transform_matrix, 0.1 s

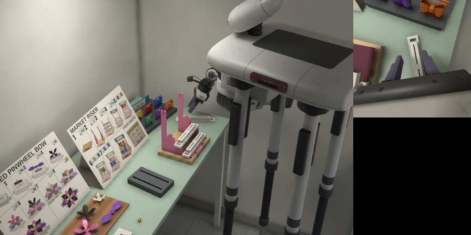R 624 -217 864, 38 32 -87, 63 -78 -1, 44. Base. Camera -627 1397 2113, 54 -65 -54, -77 -64 0
matrix: 0.678 0.628 0.381 0.624 0.541 -0.778 0.320 -0.217 0.497 -0.010 -0.868 0.864; gripper: 0.044
base: 0.000 0.000 0.000

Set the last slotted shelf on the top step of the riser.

matrix: 0.681 0.621 0.388 0.629 0.537 -0.784 0.311 -0.216 0.497 -0.004 -0.868 0.855
